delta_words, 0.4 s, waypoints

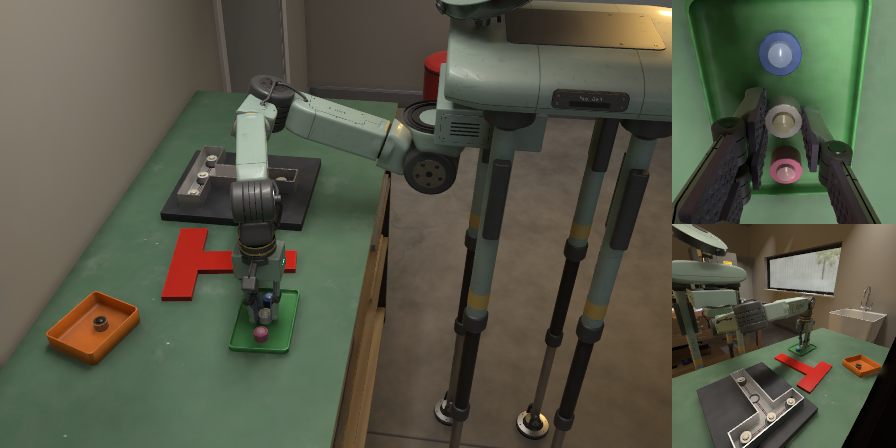R -145 909 933, 0 100 0, 99 0 -14, 24. Base. Camera 943, -1 61 79, 100 1 0

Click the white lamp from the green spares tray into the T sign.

R left 5 up 66 away 26 tipaway 0 close 12 B500500500
